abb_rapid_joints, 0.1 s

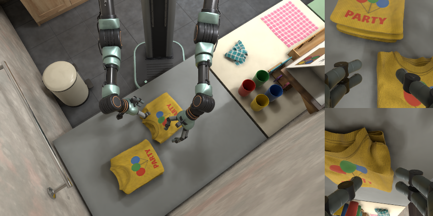R joints 42 0 55 34 -106 152, 584 -110 83, -18 54 -83, -84 -52 -16, 48, tips 0 -33 146, 12 32 147, -12 32 147. L joints 47 -9 42 28 -66 34, 718 13 88, 34 -56 -76, -83 -55 4, 49, tips 0 34 146, 12 -33 147, -12 -33 147. Torso joints 722. Base. Camera 975 -55 1197, -33 3 -94, 6 100 1
T_ROB_R: MoveAbsJ [41.7,-0.2,55.0,33.7,-105.6,152.3], vmax, fine, tool0;
T_ROB_R: g_MoveTo 48.5;
T_ROB_R: Set_thumb [0.0,-33.4,145.9];
T_ROB_R: Set_index [11.5,32.0,146.9];
T_ROB_R: Set_middle [-11.5,32.4,147.2];
T_ROB_L: MoveAbsJ [47.4,-9.3,41.9,28.3,-65.9,33.6], vmax, fine, tool0;
T_ROB_L: g_MoveTo 49.3;
T_ROB_L: Set_thumb [0.0,33.7,145.6];
T_ROB_L: Set_index [11.5,-32.7,146.7];
T_ROB_L: Set_middle [-11.5,-32.6,146.7];
Set_torso [721.7];
Set_base [0.0,0.0,0.0];

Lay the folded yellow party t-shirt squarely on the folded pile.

T_ROB_R: MoveAbsJ [41.4,-0.3,55.6,33.6,-105.8,152.5], vmax, fine, tool0;
T_ROB_R: g_MoveTo 48.3;
T_ROB_R: Set_thumb [0.0,-33.1,145.9];
T_ROB_R: Set_index [11.5,32.1,146.9];
T_ROB_R: Set_middle [-11.5,32.1,147.2];
T_ROB_L: MoveAbsJ [47.1,-9.4,42.4,28.1,-66.1,33.7], vmax, fine, tool0;
T_ROB_L: g_MoveTo 49.6;
T_ROB_L: Set_thumb [0.0,34.0,145.6];
T_ROB_L: Set_index [11.5,-33.0,146.7];
T_ROB_L: Set_middle [-11.5,-32.9,146.7];
Set_base [0.0,-0.8,0.1];
